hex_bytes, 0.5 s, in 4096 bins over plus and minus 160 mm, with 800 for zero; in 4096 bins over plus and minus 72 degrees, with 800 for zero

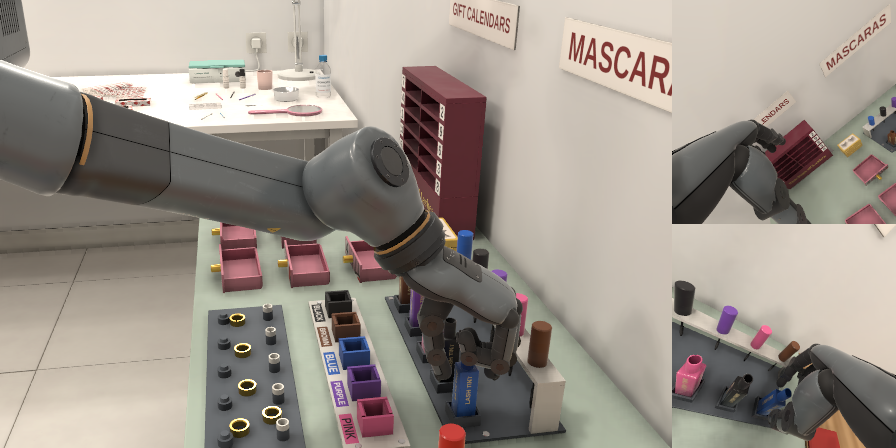R 128 385 553, 0 100 0, 99 0 -15, 18, tips 16 23 123, 26 70 125, 6 44 75, -13 40 67. L -25 56 1043, 0 100 0, -99 0 -12, 96, tips 17 13 122, 29 -106 123, 6 -107 125, -18 -107 121. Base. Camera 448, 0 39 92, 100 0 0

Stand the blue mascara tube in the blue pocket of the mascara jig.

800800800800800800F297FF8438007E97837FA800800800800800800800800800800800800000800800800800800800800800800800800800800800800
